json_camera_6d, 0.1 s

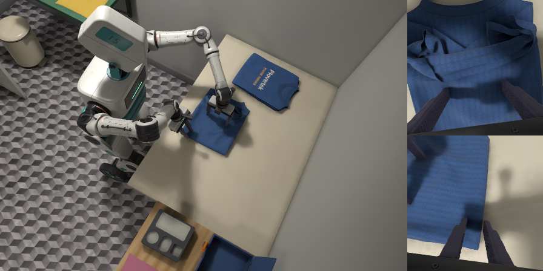R -82 -13 1746, 29 47 83, -49 82 -29, 35. L 78 -96 1795, -9 40 91, 87 48 -12, 110. Base. Camera 2405, 9 -40 -91
{"right": {"position": [-0.082, -0.013, 1.746], "rotation": [0.822, 0.326, -0.467, -0.492, 0.819, -0.295], "gripper": 0.035}, "left": {"position": [0.078, -0.096, 1.795], "rotation": [0.491, -0.777, 0.393, 0.866, 0.484, -0.125], "gripper": 0.110}, "base": [0.000, 0.000, 0.000]}

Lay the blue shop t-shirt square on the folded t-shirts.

{"right": {"position": [-0.082, -0.012, 1.748], "rotation": [0.822, 0.326, -0.466, -0.492, 0.819, -0.295], "gripper": 0.035}, "left": {"position": [0.078, -0.096, 1.795], "rotation": [0.491, -0.777, 0.393, 0.866, 0.485, -0.124], "gripper": 0.110}, "base": [0.000, 0.000, 0.000]}
